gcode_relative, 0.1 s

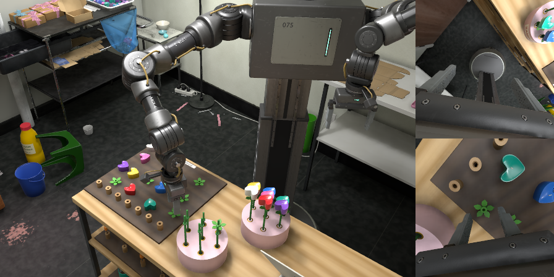R 497 -412 57, 0 0 -100, -89 -45 0, 51. L 365 130 321, 0 0 -100, 0 -100 0, 110. Camera 1430 -232 1043, -80 -6 -60, -7 100 0

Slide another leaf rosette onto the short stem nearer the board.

T1 G91 G1 X-0.2 Y0.2 Z-0.9
